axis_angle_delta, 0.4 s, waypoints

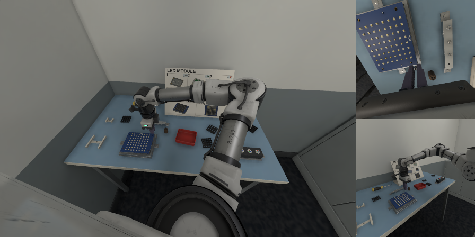R 588 274 67, 1 0 -100, 98 21 1, 8. Base. Camera 247 24 579, 66 20 -72, 29 -96 0

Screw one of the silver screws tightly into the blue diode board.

position: -1.2 0.1 -1.0; gripper: 0.5
base: 0.0 0.0 0.0
